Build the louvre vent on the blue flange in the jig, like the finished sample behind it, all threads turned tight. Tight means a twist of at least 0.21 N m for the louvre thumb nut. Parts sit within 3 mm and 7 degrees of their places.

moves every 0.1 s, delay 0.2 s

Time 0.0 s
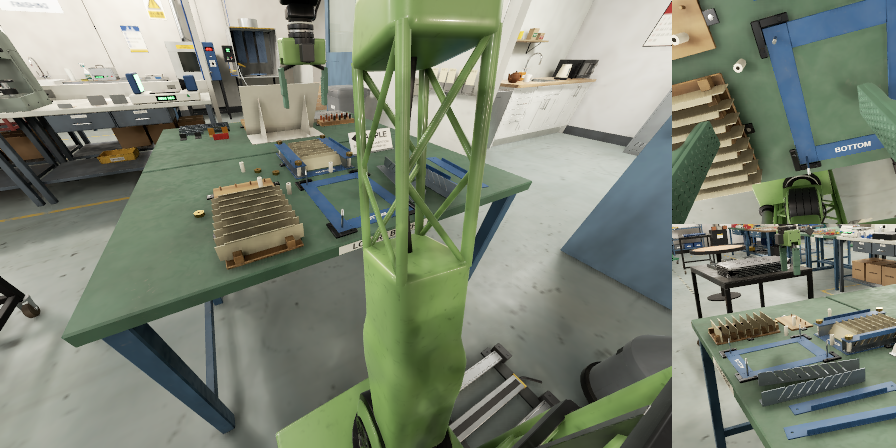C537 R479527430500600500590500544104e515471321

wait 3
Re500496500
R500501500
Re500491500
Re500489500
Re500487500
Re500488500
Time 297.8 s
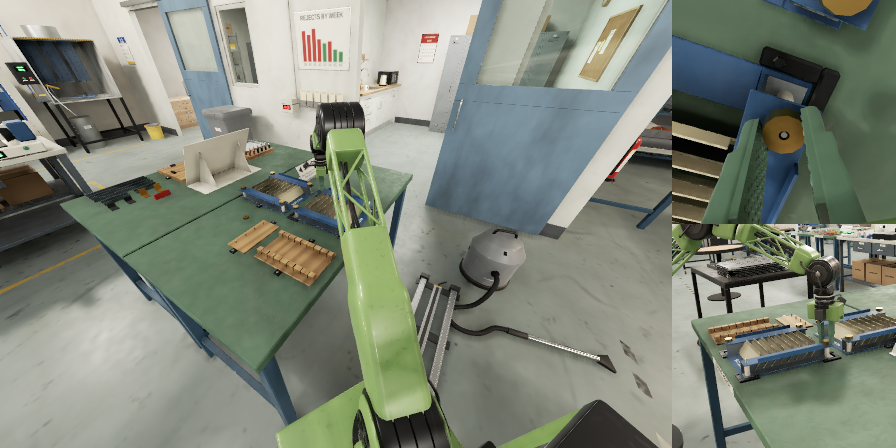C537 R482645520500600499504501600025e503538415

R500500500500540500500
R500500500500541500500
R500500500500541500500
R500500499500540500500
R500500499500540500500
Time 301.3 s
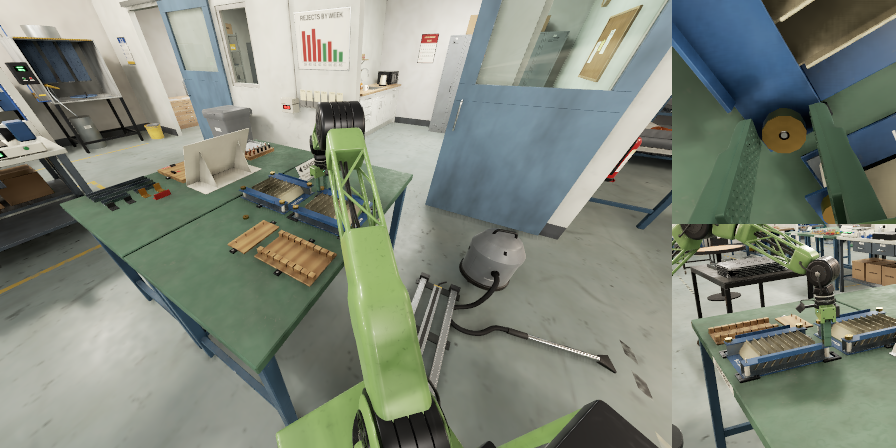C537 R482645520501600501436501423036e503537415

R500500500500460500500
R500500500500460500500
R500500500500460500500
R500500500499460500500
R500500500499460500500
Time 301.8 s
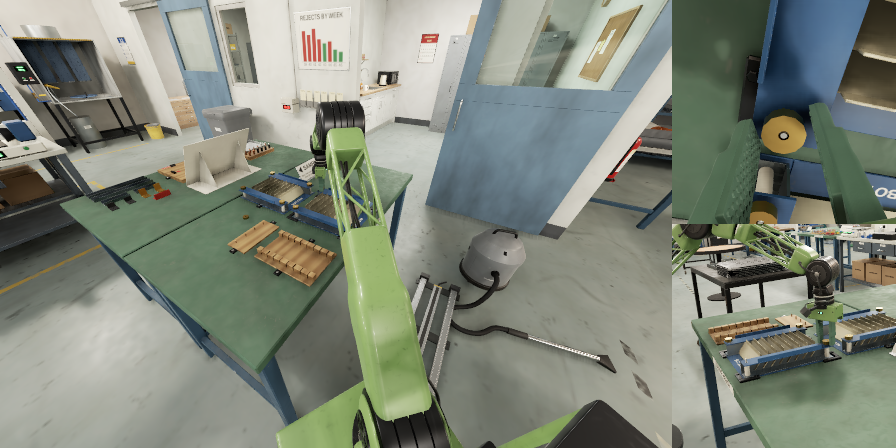C537 R482645520500600501506501400036e503537414

R500500500500460500500
R500500500500460500500
R499500500500459500500
R499501500500459500500
R500500500500460500500
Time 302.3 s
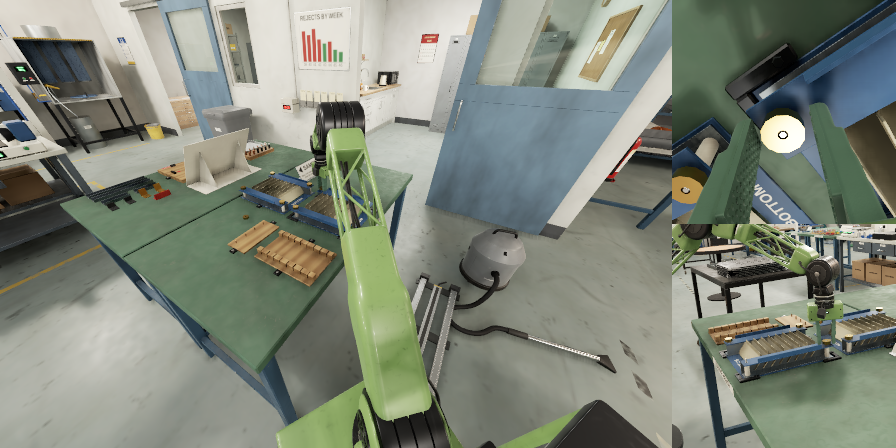C537 R482645520500600500568500426036e503537415

R500500500500460500500
R500500500500460500500
R500500500500460500500
R500500500500460500500
R500500500500460500500
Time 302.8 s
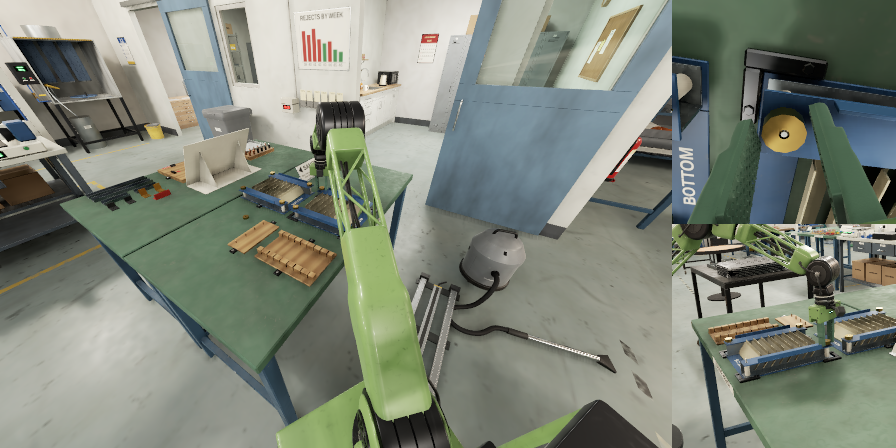C537 R482645520500600500600500493036e503537415

R500500500500459500500
R500500500500459500500
R500500500500460500500
R500500500500460500500
R500500500500460500500
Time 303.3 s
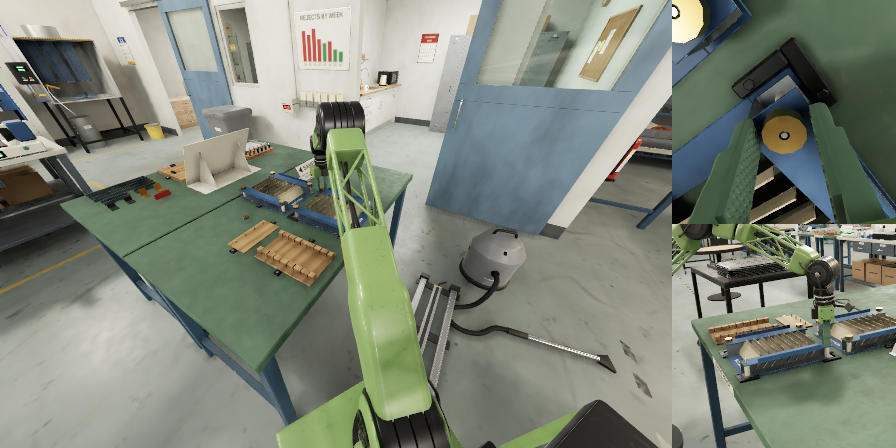C537 R482645520500600500572500569036e503537415

R500500500500460500500
R500500500500460500500
R500501500500460500500
R500500500500460500500
R500499500500459500500
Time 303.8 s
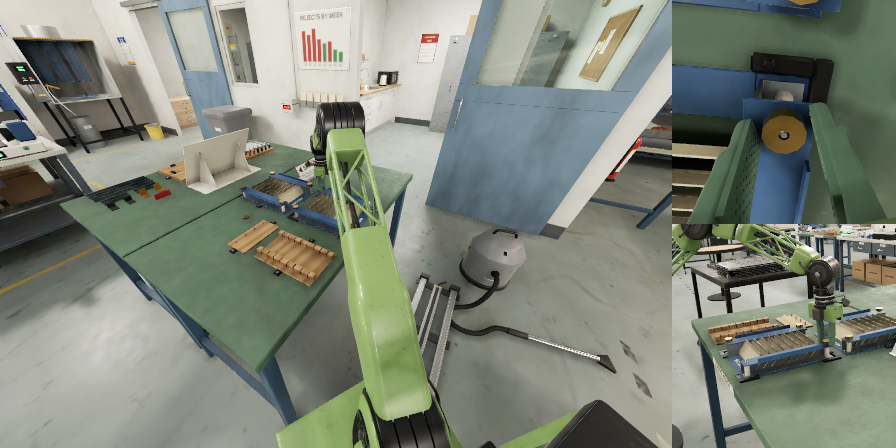C537 R482645520500600500506500600036e503538415

R500500500500459500500
R500500499500467500464
R500500500500483500500
R500500500
hold
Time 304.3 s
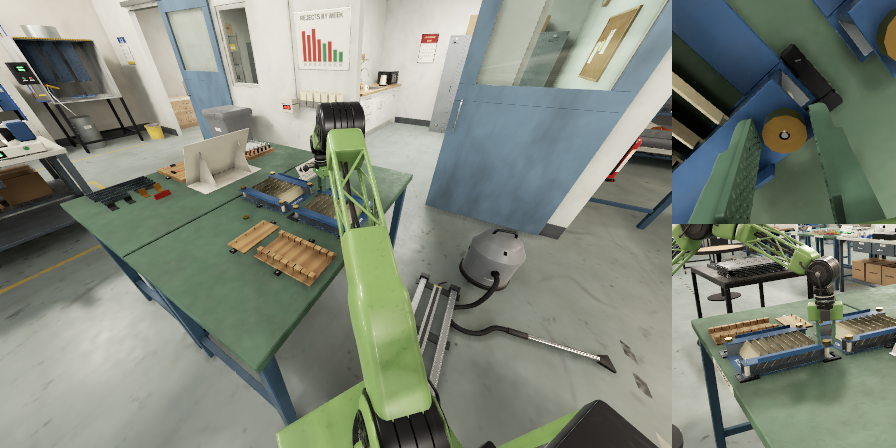C537 R482645520500600500447500585026e503538415

hold
hold
hold
hold
R501500500500506499500
R501500500500513499500
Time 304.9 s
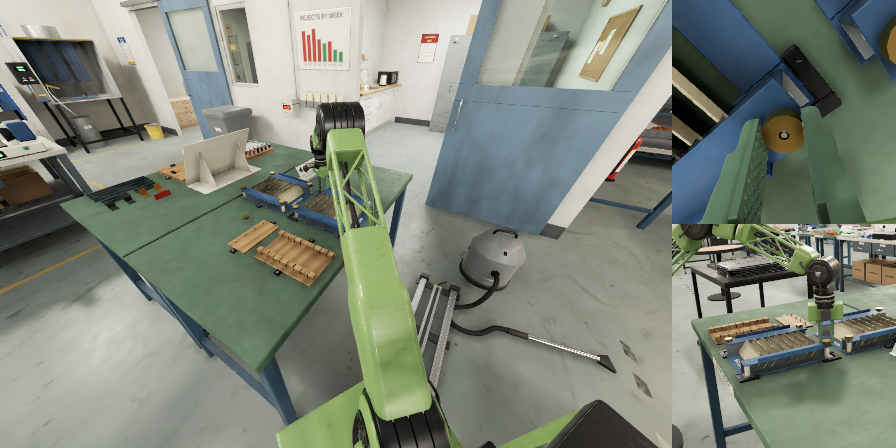C537 R482645520500600500447500585025e503538415

R500500500500519500500
R500500500500524500500
R500500500500529500500
R500500500500533500500
R500500500500534500500
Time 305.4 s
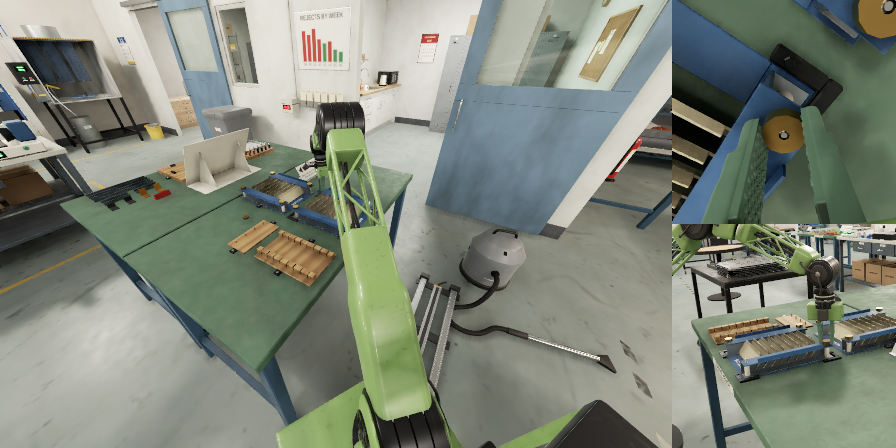C537 R482645520500600500483500599025e503538415

R501500500500535500500
R501500500500535500500
R500500499500535500500
R500500499500535500500
R500500499500534500500
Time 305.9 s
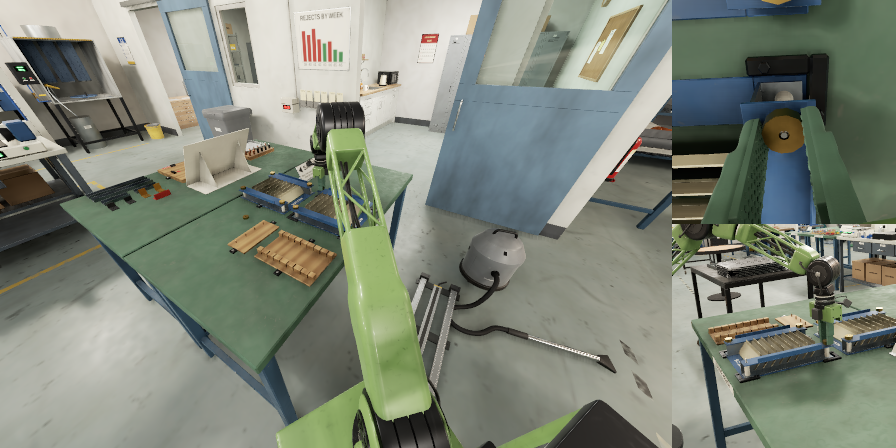C537 R482645520500600500546500589025e503538415

R501500499500534500500
R500500499500535500500
R500500499500535500500
R500500499500535500500
R500500499500535500500
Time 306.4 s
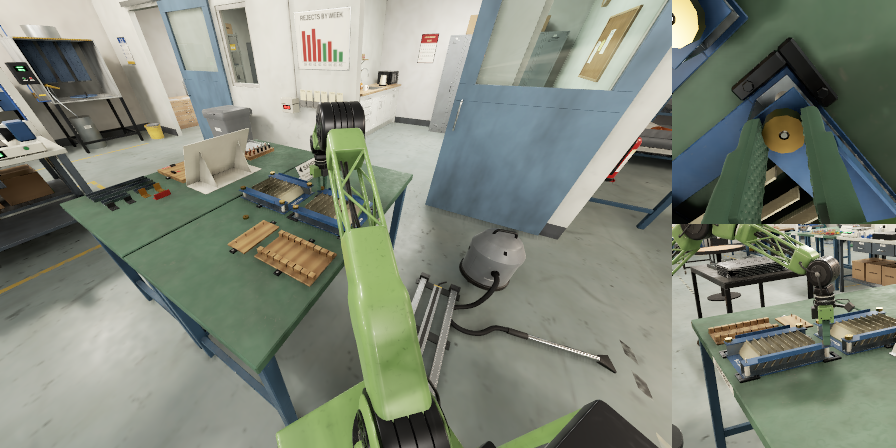C537 R482645520500600500590500543025e503538415

R500500499500534500500
R500500499500529500500
R500500499500525500500
R500500499500523500500
R500500499500523500500
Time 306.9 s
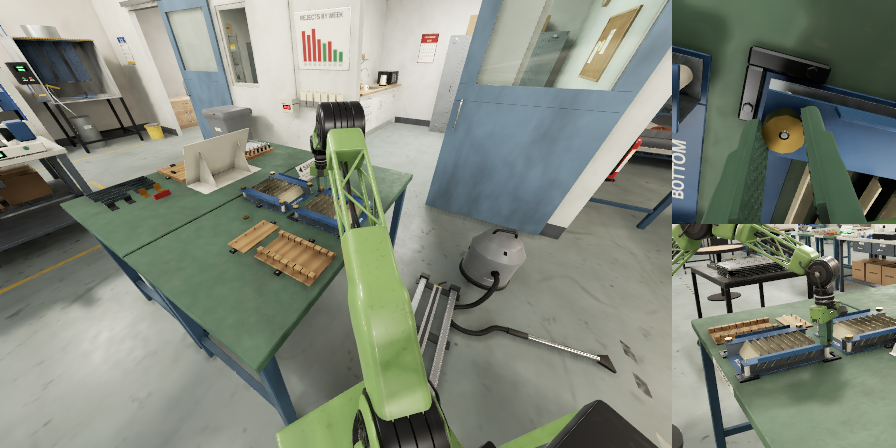C537 R482645520500600500599500486025e503537415

R500500499500522500500
R500500499500522500500
R500500499500523500500
R500500499500523500500
R500500499500522500500
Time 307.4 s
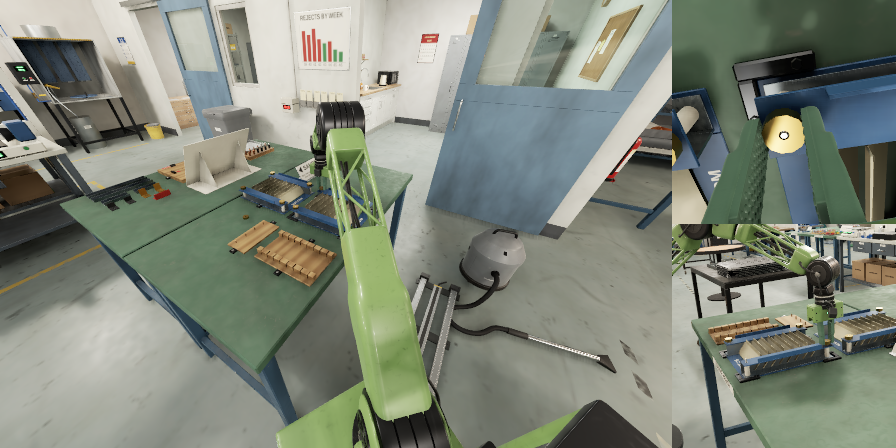C537 R482645520500600500584500446025e503537415

R500500499500522500500
R500500500500523500500
R500500500500523500500
R500500500500523500500
R500500500500522500500
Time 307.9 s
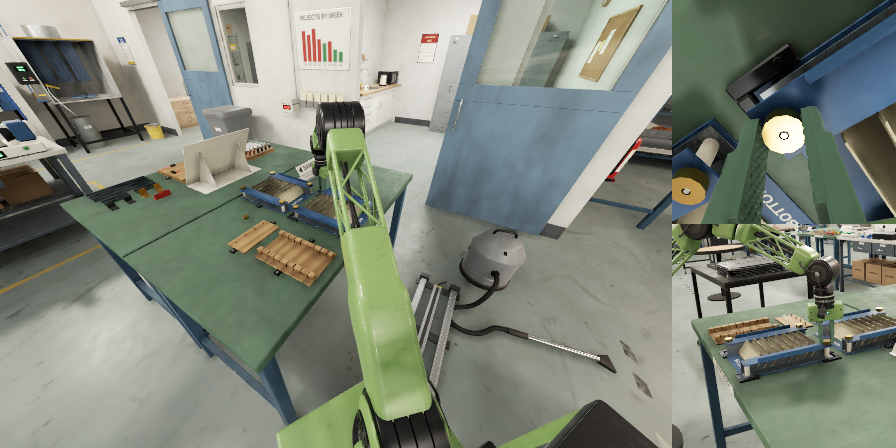C537 R482645520500600500558500419025e503537415

R500500500500516500500
R500500500500511500500
R500500500500509500500
R500500500500508500500
R500500500500508500500
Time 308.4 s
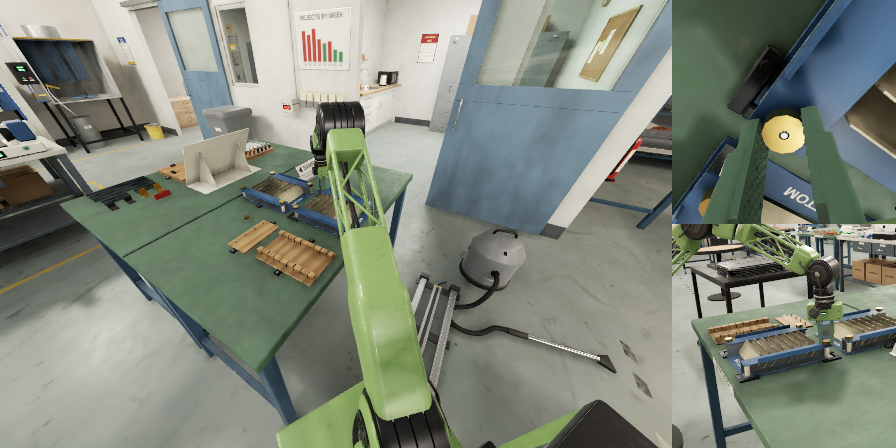C537 R482645520500600500532500405025e503538415

R500500500500499500500
hold
R500500500500498500500
hold
hold
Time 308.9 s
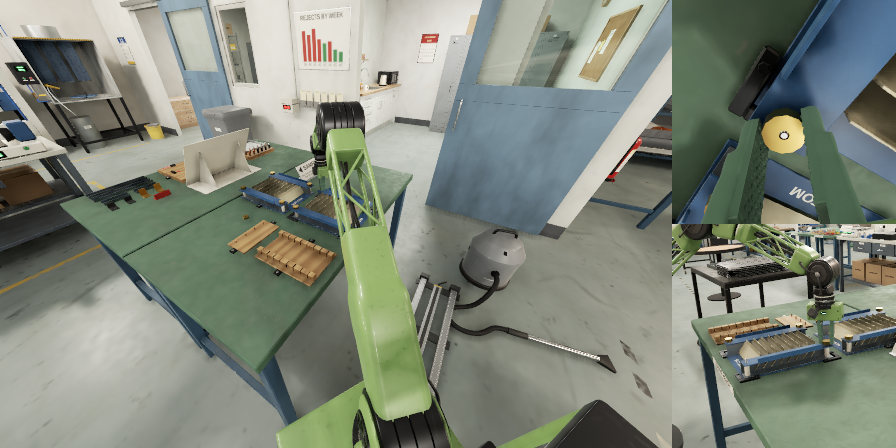C537 R482645520500600500528500404025e503538415

R500500500500506500500
R500500500500512500500
R500500500500516500500
R500500500500516500500
R500500500500510500500
hold
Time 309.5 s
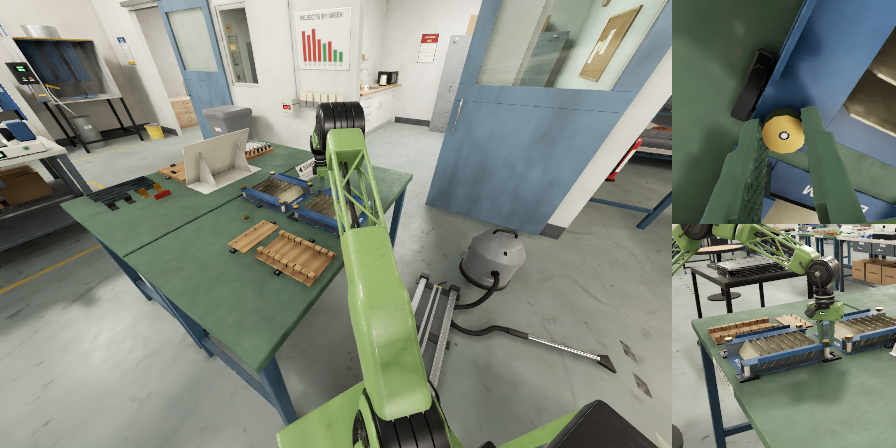C537 R482645520500600500510500401025e503538415

hold
R500500500500502500513
hold
hold
hold
R500496500
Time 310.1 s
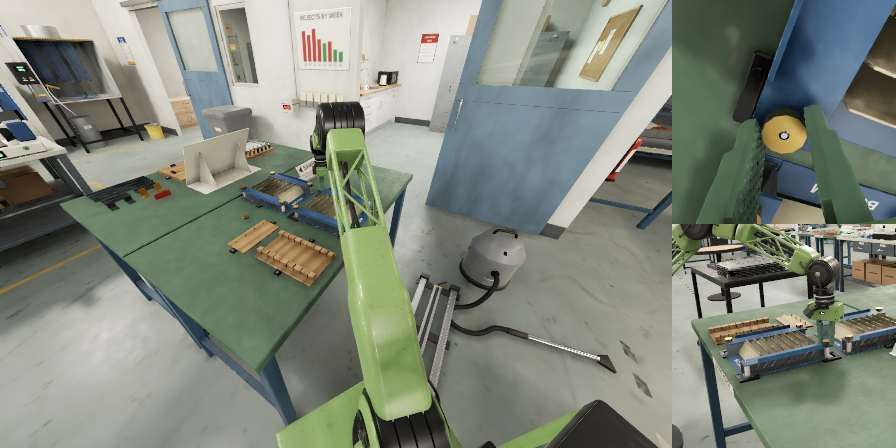C537 R482645520500600500507500400038e503538415

R500488500
R492483496500494500500
R479484488500481500500
R468489481500471500503
R463495477500466500503
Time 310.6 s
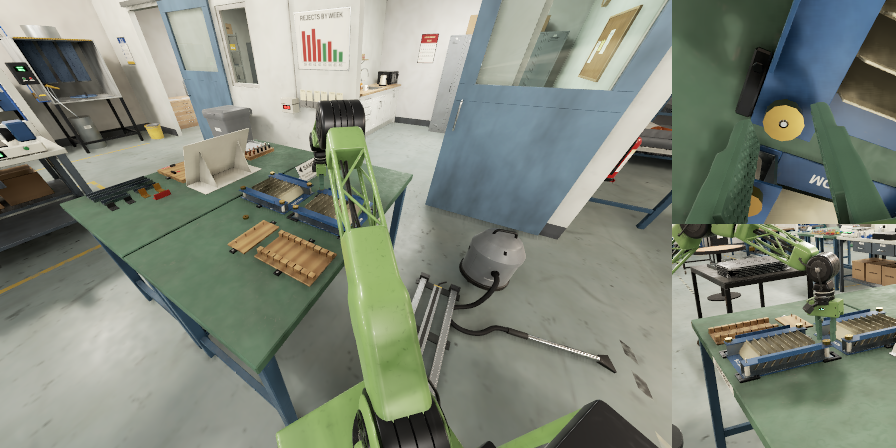C537 R481641519500600500510500400038e502536413

R460500477500463500500
R460500477500463500500
R460500477500463500500
R460501477499463500500
R460501476499463500500
